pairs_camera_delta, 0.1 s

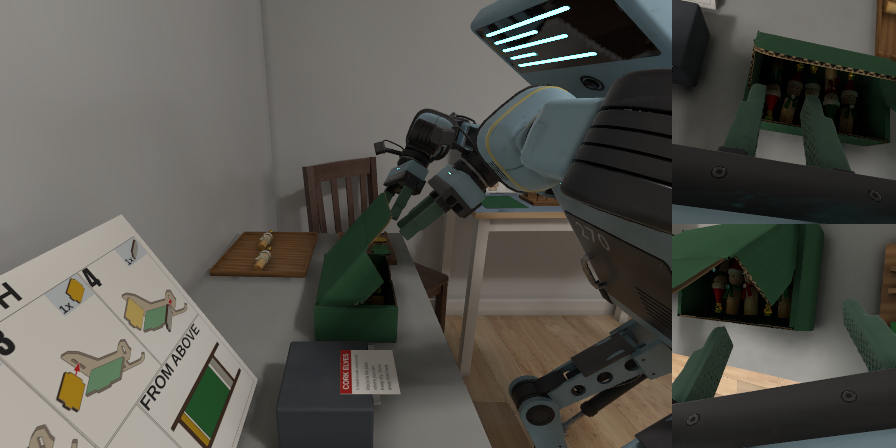R 111 -21 790, -47 87 -15, -25 3 97, 90. L 118 6 586, -73 64 24, 6 -29 95, 30. Base. Camera 396, -2 -94 -33

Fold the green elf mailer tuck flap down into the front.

R: position x=-10 y=+2 z=+15 rotation rx=-6.1 ry=-3.0 rz=-6.2 | L: position x=+5 y=-22 z=+17 rotation rx=-0.4 ry=+2.3 rz=-3.4 | base forward=+0 left=+0 turn_left=+0.0
